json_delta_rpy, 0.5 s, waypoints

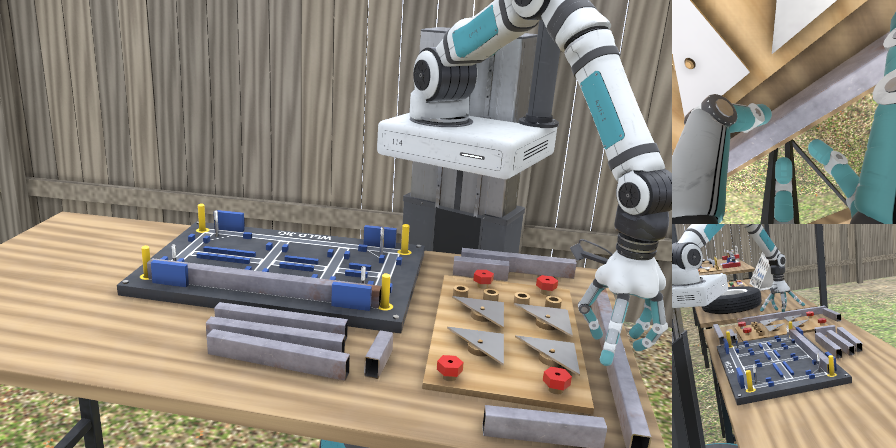R 351 513 37, 0 0 -100, -38 93 0, 51, tips 0 -33 146, 113 -37 129, 20 28 146, -20 27 146, -111 -36 131. Base. Camera 1429 698 597, -76 -55 -35, -59 81 2

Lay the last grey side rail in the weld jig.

{"arm": {"position": {"x": -0.3, "y": 0.7, "z": -21.8}, "rotation": {"roll": 0.4, "pitch": -0.1, "yaw": 0.5}, "grip": 0.26, "thumb": {"thumb_x": 0.0, "thumb_y": 5.5, "thumb_z": 0.0}, "index": {"index_x": -0.2, "index_y": -0.1, "index_z": 0.4}, "middle": {"middle_x": -3.7, "middle_y": -5.0, "middle_z": 0.0}, "ring": {"ring_x": 3.0, "ring_y": -4.0, "ring_z": 0.0}, "little": {"little_x": -2.7, "little_y": -1.0, "little_z": -2.9}}}
